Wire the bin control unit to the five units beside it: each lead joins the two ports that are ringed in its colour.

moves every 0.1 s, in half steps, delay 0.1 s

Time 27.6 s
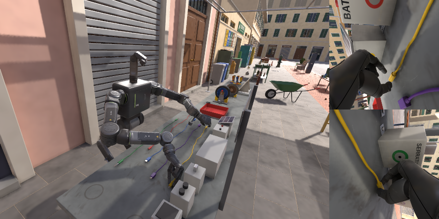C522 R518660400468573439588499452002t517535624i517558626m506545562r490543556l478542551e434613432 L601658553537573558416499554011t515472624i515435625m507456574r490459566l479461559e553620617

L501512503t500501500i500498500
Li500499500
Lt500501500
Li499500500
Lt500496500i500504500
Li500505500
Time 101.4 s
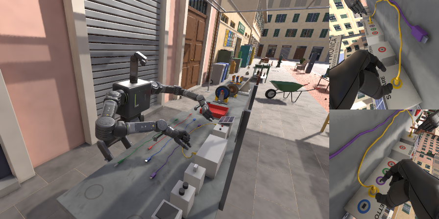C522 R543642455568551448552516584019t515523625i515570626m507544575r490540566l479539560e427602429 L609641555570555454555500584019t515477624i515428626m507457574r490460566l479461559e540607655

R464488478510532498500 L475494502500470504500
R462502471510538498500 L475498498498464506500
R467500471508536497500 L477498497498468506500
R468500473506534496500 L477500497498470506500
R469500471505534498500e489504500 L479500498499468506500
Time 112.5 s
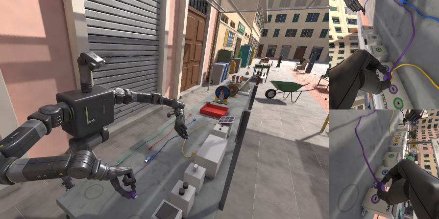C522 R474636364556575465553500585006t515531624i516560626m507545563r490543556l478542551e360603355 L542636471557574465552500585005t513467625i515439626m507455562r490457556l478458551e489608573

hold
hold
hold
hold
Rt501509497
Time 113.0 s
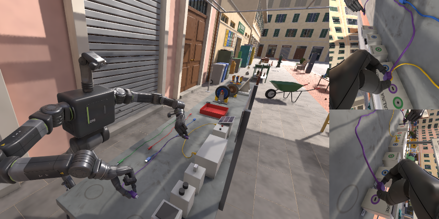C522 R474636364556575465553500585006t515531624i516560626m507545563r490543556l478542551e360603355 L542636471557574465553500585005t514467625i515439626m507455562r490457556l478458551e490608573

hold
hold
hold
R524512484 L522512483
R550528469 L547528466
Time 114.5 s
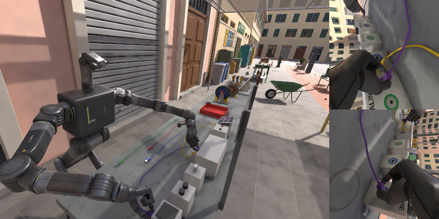C522 R493649353556575465553500585006t516532624i515560626m507545563r490543556l478542551e379611359 L560649459556575465553500585005t514467625i516439626m507455562r490457556l478458551e496616552

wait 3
L497496501
hold
R497496503
hold
hold
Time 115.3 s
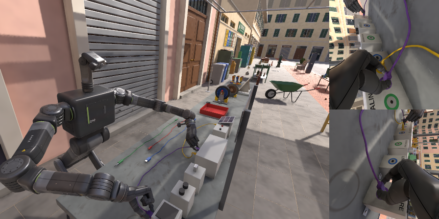C522 R493649353556575465553500585006t516532624i515560626m507545563r490543556l478542551e379611359 L560649459556575465553500585005t514467625i516439626m507455562r490457556l478458551e496616552

hold
R501500498502498501500 L503498499496500505500
R503502497504496502500 L505500498493498510500
R506504496t500507498i502490497 L507502499494498508500
R506500496 L506500496
R507498494 L506498496
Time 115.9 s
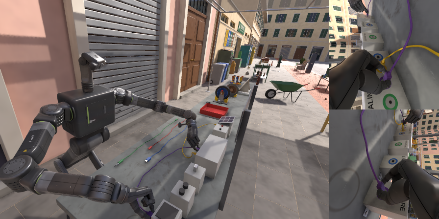C522 R494650353556576467552499586006t516532624i515560626m507545563r490543556l478542551e380611359 L561649459553576463552505585005t514467625i516439626m507455562r490457556l478458551e496616551

R508496492 L507496494
R507498494t499510497i501489496 L508498497
Rt499512497i501488496 Li501513496
Rt499514496i502486495 Lt501486496i502515495
Rt500516495i503485495 L503498499t501484495i502517494
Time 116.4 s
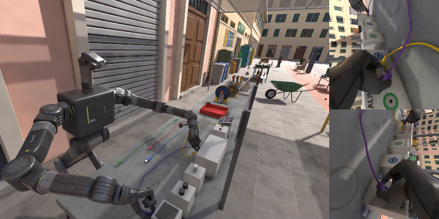C522 R495650352556576467551499586006t516531624i516559625m507545563r490543556l478542551e382612360 L562649458553576462553505585005t515467625i515439626m507455562r490457556l478458551e497617548

Rt500518494i503483494 Lt501482494i503519493
R504498495t501527489i504474488r500500501 L505498498t503473489i505527488m500501501r500500501
R506498492t501532485i505468483 L510500498t504464483i507535482
R508498491t502533485i506467482 L512500497t504464482i507536481
R510498487i506466482r500500499 L515500496r500499499
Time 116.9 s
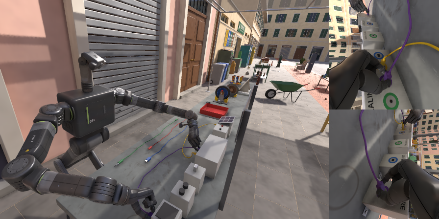C522 R495650351556576467551499586004t517533624i517559626m507545563r490543557l478542551e383612360 L562649458552577462553505585003t515466625i516440626m507456563r490457557l478458551e497617547

R513500484e514494502 L519502495m500499500
R514500482 L522502494
R516502478 L522502494
R519502476 L527502494
R519502476 L527504492
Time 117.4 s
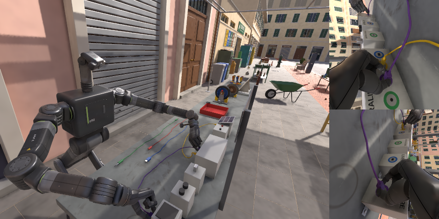C522 R496649351556576468551499586004t518534624i516560625m507545563r490543556l478542551e385611361 L563649458552577462553506584003t516465624i517439626m507455563r490457556l478458551e498616545

hold
hold
hold
R507500488 L512502498e501492507
R502500494 L504502500
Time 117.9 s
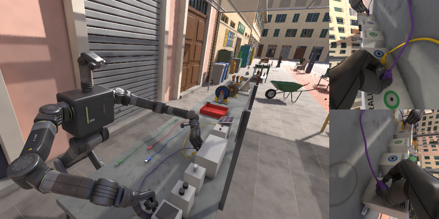C522 R496650350556576468550499586004t518534624i516560625m507545563r490543556l478542551e386611361 L564650457552577462554506584003t517464624i517438626m507455563r490457556l478458551e498616544

R500502500 L500502500
R496500505 L495500502
R499500502 L498500499
R502500501500500500500 L501500498t505465483
R503500499t503530487i506470485m500500499
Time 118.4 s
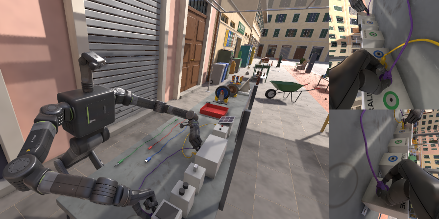C522 R496650351556576467552499586004t516533624i516559625m507545563r490543556l478542551e384611360 L564650457553576462553506585003t515465624i516439626m507455563r490457556l478458551e498616547

Rt504533485i507467483
hold
hold
R500498500t501517494i503482493 L500498500t503481494i503520493
R499496502t499500500i500499500 L498496499t500499500i500501500
Rt500499500i500501500 L497496501t500501500i500499500
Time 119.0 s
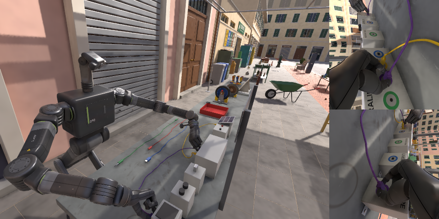C522 R496650351556576467551499586005t517532624i516559625m507545562r490543556l478542551e384611360 L564650457553576462553506585004t515466625i517439626m507455563r490457556l478458551e498616547

R497494503t500499500i500502500 L497494503t499501500i499499500
R494490504t500499500i500502500 L494492504t500501499i500498499
R487484505t500501500i500500499 L491486507500502500500t500499499i500501499
R467468512500506500500t500496500i500506500m500500502r500499502l500499501 L478474517500510500500t500505499i499496499m500500502r500501501l500501501
R445456516500516500500t499492500i499509500m500497504r500499504l500499503 L466462524498520499500t500510500i499491500m500501505r500501502l500500503
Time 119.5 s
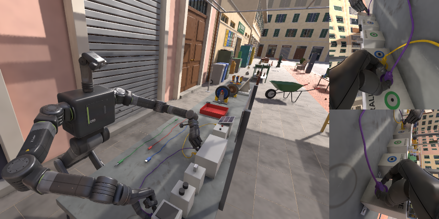C522 R495648351556576467552499586009t517530624i516562625m507545562r490543556l478542551e380609359 L563648458552576462553505584007t515468624i516436626m507455563r490457556l478458551e497615549

R431456514498532499500t499493500m499500505 L461462531499534497500i499492500m500502505r500502506l500501503
R425468507497546501500m499500506r500499506l501499505 L458470532499544497500i500496500m499500506r500501504l501502506
R426482499500552500500t499499500i500501500m500500506 L459478530499550497500t500501500m499500506r500503504
R428494491500552500500m500500505r500499505l500500503 L460484528498550499500i500501500m500500505r500502504l500500503
R428500486500552500500m500499503r500500502l500500502 L458492528500552500500m500500502l500500502
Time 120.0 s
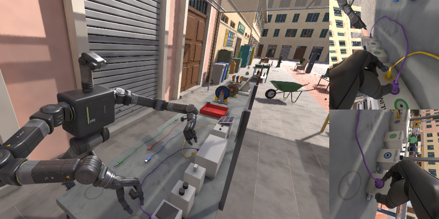C522 R477640352542575449577500564020t515522624i515571626m506543571r490541563l479540557e360602355 L552641465538575446579505562020t515477624i516428626m506456572r490460562l479461557e497613552

R426500484500554500500m500500502r500500502l500500502 L457496529501550498500m500500501
R425500483498554499500m500500502 L455498529499550497500r500499501e505490489
R425500483498554499500 L454500530498550499500r500499501
R426498484498554499500l501499501 L455500529498552499500m500500501r500499501
R426498484498554499500 L456502527501550498500
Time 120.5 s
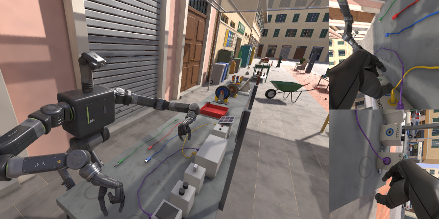C522 R457640347515575435597500523020t515522624i515571626m506543574r490541566l478540559e350603356 L540640472512574433597504522019t515477624i515429626m506456574r490460565l478461559e498612549

R425500481498554499500e484494502 L456502527501550498500
R427500482500554500500 L456502527501550498500
R427500482499554502500 L456502527499550497500
R427500482499554502500 L456500527499550497500e508478492
R425502481499554502500 L456500527499550497500e513448501
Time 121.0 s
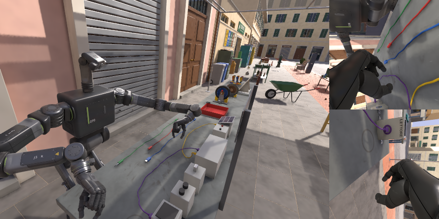C522 R439641343487574434598500481020t515522624i515571626m506543574r490541566l479539560e346602356 L530641478487573433598502483019t515477624i515429626m506456574r490460566l478461559e499612546

R425502481499550502500 L456500527501548498500e511434505
R432500482499538502500 L454500526500540500500e503452512
R437500484499524502500 L456502527500530500500e497474523
R460500492500512500500 L471500518
hold
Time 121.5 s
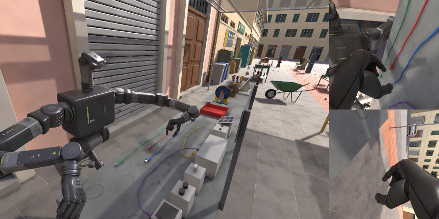C522 R420641338463573443584500446020t515522624i515571626m506543574r490541566l479539560e341601358 L517641485464573442585500447019t515477624i515429626m506456574r490460566l478461559e500601550

hold
L500500500
hold
B500502500
B500507500
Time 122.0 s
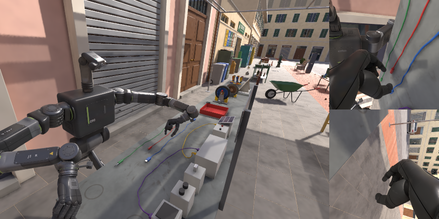C522 R419642338463574443583500445020t515522624i515571626m506543574r490541566l479539560e341601358 L516641486463573443584500446019t515477624i515429626m506456574r490460566l478461559e500601550

B500515500
B500523500
B500530500
B500537500
B500544499
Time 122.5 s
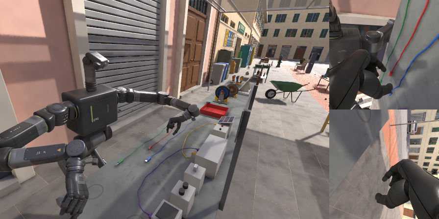C522 R425642347463574444583500445020t515522624i515571626m506543574r490541566l479539560e348601369 L522641495463573443584500446019t515477624i515429626m506456574r490460566l478461559e507601561

B500550499
B500555499
B500559500
L499498502500502500500 B500563500
B500566500
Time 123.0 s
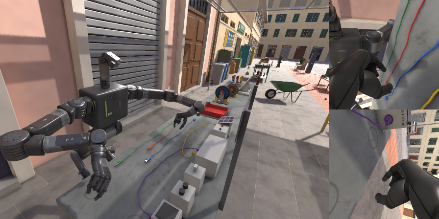C522 R440642371463574444583500445020t515522624i515571626m506543574r490541566l479539560e363601394 L537641518463573443584500446019t515477624i515429626m506456574r490460566l478461559e523601586

B500568499
B500569499
B500569499
B500569500
B500567500
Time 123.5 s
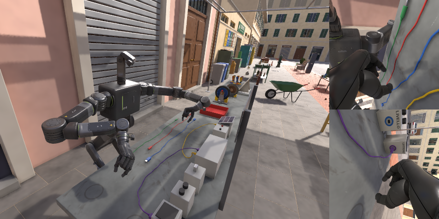C522 R459641402462573444583500444020t515522624i515571626m506543574r490541566l479539560e383601425 L557641549463573443584500445019t515477624i515429626m506456574r490460566l478461559e543601616

B500565500
B500561499
B500557499
B500552499
B500546500
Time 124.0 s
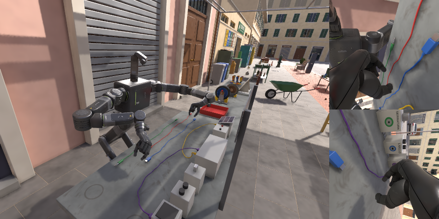C522 R476641430462573444583500444020t515522624i515571626m506543574r490541566l479539560e399601452 L575642577462573443584500445019t515477624i515429626m506456574r490460566l478461559e560601643

B500539500
R494500498500500500500 B500533500
L495496496 B500526500
R496500498 B500517500
B500509500
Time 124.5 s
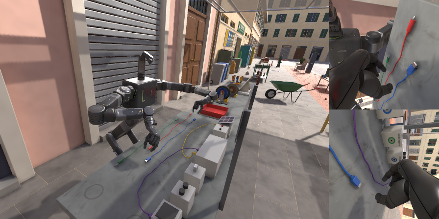C522 R486641445462573443583500444020t515522624i515571626m506543574r490541566l479539560e408601465 L584642592462573443584500445019t515477624i515429626m506456574r490460566l478461559e569601656

hold
hold
hold
hold
hold
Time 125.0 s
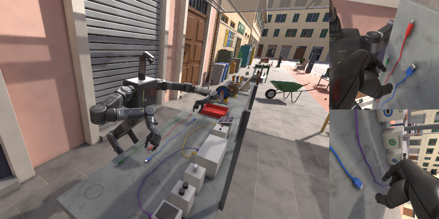C522 R486642445462573444583500444020t515522624i515571626m506543574r490541566l479539560e408601466 L585641592462573443584500445019t515477624i515429626m506456574r490460566l478461559e569601657

R499534506t500503500i500497500 L498538506t500499500i500503499
R498572506t500504499i500496499 L495574507t500497500i500505499
R496586505t501510498i501490498m500500498r500500498l500501498 L493586506t501491499i501510498m500500498r500500498l501500499e488556502
R499568502500498500500t500502500i500497500m500501500r500499500l500501500 L494568504t500499500i500501500m500501500r500500501l501500501e485564500
R497548501t500505499i501494499m500500499r500500499l500500499 L495550502t500493499i500506499m500500499r500500499l500500499e487556494
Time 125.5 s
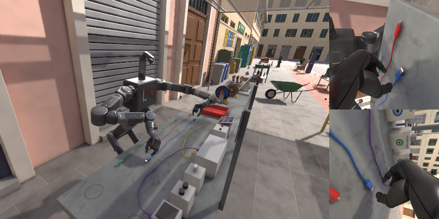C522 R486655446462573444583500444010t516529623i516564624m506543573r490541565l479539559e409605466 L584655593462573443584500445011t516472624i516436624m506456573r490460565l479461559e567611656

R496532500t499496501i499504501m500500501r500500501l500500501 L496534500t499503501i499496501m500500501r500500501l500500501e490540493
R496516500 L496516498e493524495
R498504499i499505501l500500501
Lt501503500
Rt500503500i500497500 Lt501497500i500501500
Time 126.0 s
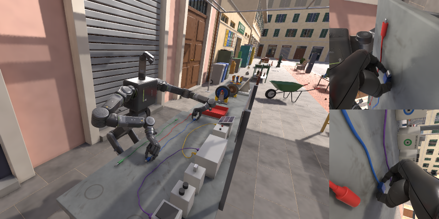C522 R486661446462573443583500445015t515526624i515568625m507543574r490540566l479539560e410606466 L583661593462573443584500445014t514474624i515433625m506457574r490460566l479461560e566616655

Rt500505500i500495500 Lt501494500i500504500
Ri500494500
Rt501504500i501494500 Lt501495500i500504500
Rt500504500i501494500 Lt501495500i501505500
Rt500504500i501493500 Lt501495500
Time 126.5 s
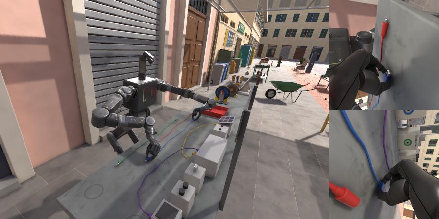C522 R486661446462573443583500445007t515531624i515562626m507543574r490540566l479539560e410606466 L583661593462573443584500445006t514468625i515437626m506457574r490460566l479461560e566616655

Rt500505498i501492497r500500499l500500499 Lt501497499
R497500501t501512496i502486495m500500497r500500497l500500497 Lt501490497i501510497m500500498r500500498l500500498
Rt502516494i503485493l501500497 Lt502484494i503516494m500500497r500500497
Rt501510497i501491497m500500497r500500497 Lt502482494i503519493m500500497l501500497
Rt501507498i501493498m500500497r500500497l501501498 Lt502485494i503516494m500500497r500500497
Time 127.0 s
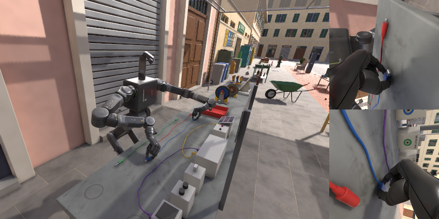C522 R486661446462573443583500445005t515532624i516560625m507544571r490540563l479539557e409606466 L583661593462573443584500445003t515466624i516438625m506456572r490460564l479461558e566616655

Rm500500497l501500498 Lt502483494i503518493m500500497r500500497l501499498
Rt501509498i502491497m500500497r500500497l500500498 Lt501489496i502512496m500500497r500500497l500500498
Rt501507498i501492497m500500497r500500497l500500498 Lt502487495i502514495m500500497r500500497l500500498
Rt501508498m500500497l500500498 Lt502485495i502515495m500500497l500500498
Rm500500497r500501498l500501498 Lt502483494i503517494m500500497r500499497l500499498
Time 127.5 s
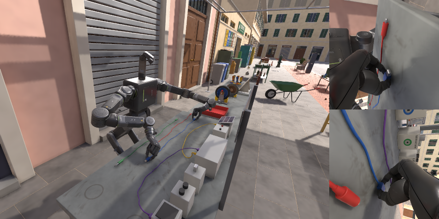C522 R486661446462573443583500445006t515531624i516560625m507544567r491540559l479540554e409606466 L583661593462573443584500445004t515466624i516438625m507456567r491460560l479460554e566616655

R501474503500496500500i501493498m500500497l500501498 L499484502498492499500m500500497l500499498
R506430507500488500500m500501498r499501498 L497458501500480500500m500500497l500499498
R520404515500474500500r499501499l500501499 L498440499500468500500t502486496i501515495m500499498r499499499
R535410530500460500500 L497440497500460500500t501491498i499509497r499499499l500499499
R554436543500450500500 L501448492500454500500t501489497i500511496m500499499r499499499
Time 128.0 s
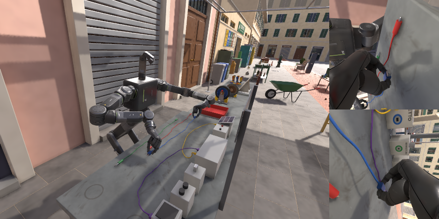C522 R490646449472573438591500459006t515532624i516560625m507545563r490542557l478541551e406601467 L584651592474573437593500463004t515466624i516439625m507455563r490459557l478459551e565614663

R570460550500446500500r500502499 L504454485500452500500t501491497i501509497r500499499e488478549
R577480553502446501500t501509497i502490497 L508460477500452500500t501492498i501507498r500498499e489480541
R579488554503446499500t501511497i502489497m500500499 L511464470500452500500t502490497i502509497
R579490554503446499500t501513496i502487495 L511470465500450500500t502488497i502511497
R577490553501446498500t501515496i502485495e535498493 L512476462499452502500t502487496i502513496
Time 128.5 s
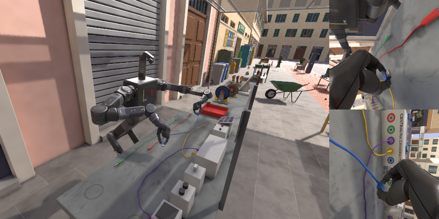C522 R508640460500574433600501501006t515532624i516560625m507545563r490543556l478542551e410601466 L587643587500574433600500500005t515467624i516438625m507455562r490457556l478458551e562610672

R577492553501446498500t502516495i503484494 L515482461499452502500t502485495i502514495
R578492551502446501500t502518494i503483494 L516488459500452500500t502487496i502513496
R578492551502446501500t502517494 L516490459501452498500t502486495i502515495
R578490551503446499500 L516490457500452500500t502484494i502517494
R578490551501446498500 L517490455500452500500t502483494e501488503
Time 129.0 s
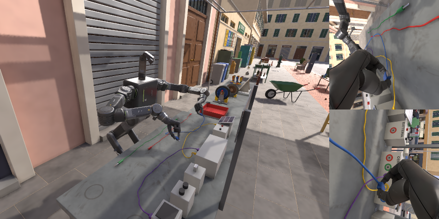C522 R532638475533575442586501551005t515533624i516560625m507545562r490543556l478542551e423602463 L593639575530575441589501546004t515466624i515438625m507455562r490457556l478458551e561609676

R577492548501448498500 L515490454501452498500
R579492549501446498500 L515490454501452498500
R579492549502446501500 L515490454500452500500
R581488550500458500500 L518490453500456500500
R578490551500476500500 L519490451498462499500
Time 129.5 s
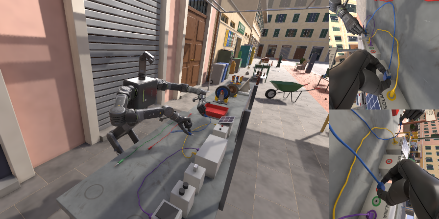C522 R554636488554575463556500583005t515533624i516560625m507545562r490543556l478542551e442601464 L598637564551575459563500578004t515466624i515438625m507455562r490457556l478458551e563606672

R571492548e580498517 L519488450498472499500
R559492541t502513496i502485495e566494518 L521486450
R538494527t502508498i501490497 L518490464t501486496i502515495
R518496514t502506499i501492498 L508494482t500492498i501509497
Lt500494499i501508498
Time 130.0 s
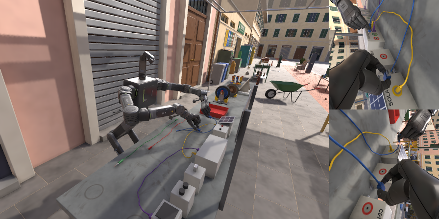C522 R568635497556575465553501585006t516532624i516560626m507545562r490543556l478542551e456601468 L603636554556575465553500585005t515466624i515438625m507455562r490457556l478458551e567606663

R496496500501500498500t501507498 Lt501493498
Li501507498
hold
hold
B500496500
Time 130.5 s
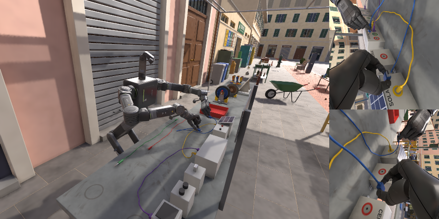C522 R567635497556575465553500585006t516531624i516560626m507545562r490543556l478542551e456601468 L603635554556575465553500585005t515467624i515438625m507455562r490457556l478458551e567606663

B500489500
B500480500
R493498495 B500472500
B500464500
B500457500
